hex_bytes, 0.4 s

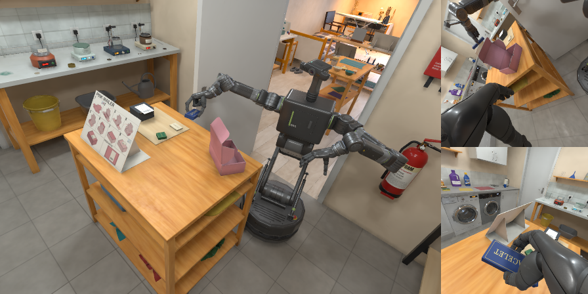R -65 662 1144, -24 87 -43, -94 -10 31, 44, tips 15 16 124, 24 75 125, 6 76 125, -10 42 56, -22 42 51. L 553 785 924, -13 97 -22, 90 2 -44, 96, tips 15 12 123, 21 -105 124, 4 -106 125, -12 -107 122, -28 -103 103. Base. Camera 1807, 7 60 79, 99 -11 0

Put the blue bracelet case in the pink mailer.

9083EB68090A7FE694B08800800800800800800800800800800800800800800800800800800800800800014800800800800800800800800800800800800800800800800800800
